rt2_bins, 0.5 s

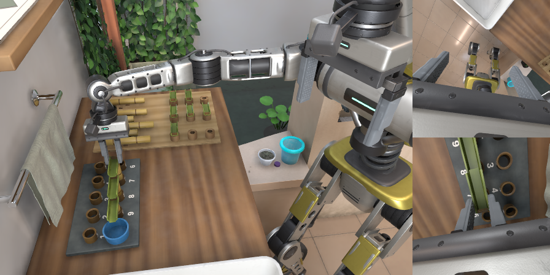R 608 -386 114, 8 19 -98, 91 -41 0, 25. L 388 109 480, 0 0 -100, 0 -100 0, 110. Base. Camera 737 333 748, -40 -66 -64, -85 53 -2

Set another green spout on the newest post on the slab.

0 128 128 128 128 128 128 154 128 128 128 128 128 128 0 128 128 128
